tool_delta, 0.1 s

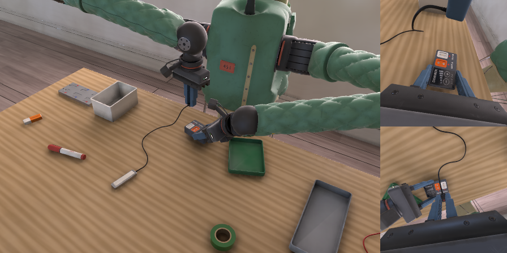R 6 548 791, 0 100 1, -73 0 68, 11. L 47 655 767, -56 64 53, 68 0 73, 55. Camera 1541, 0 64 77, 100 -1 0

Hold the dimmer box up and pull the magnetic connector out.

R500500500500500500489 L490501508500500500490
